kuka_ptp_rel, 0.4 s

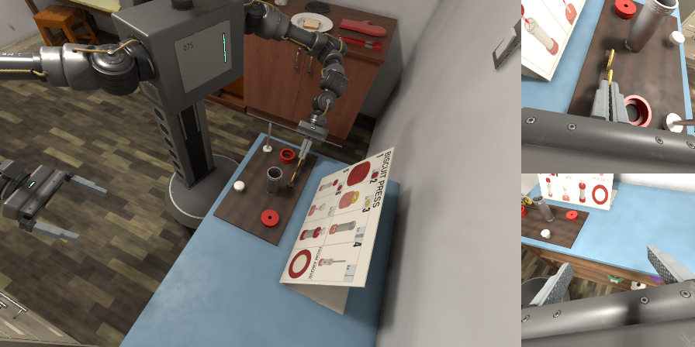R joints 71 125 -73 125 -30 31 -112, 330 -528 277, 70 44 -57, 62 -76 18, 110. L joints 59 46 -72 114 -44 -7 -109, 502 100 70, 21 -74 -64, -95 -31 4, 2. Torso joints 675. Base. Camera 760 -488 790, -36 47 -81, 75 66 5

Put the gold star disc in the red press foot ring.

L: PTP_REL {A1 -1.38, A2 1.94, A3 3.19, A4 5.59, A5 -0.66, A6 -3.00, A7 25.80}
L: GRIP(0.2)
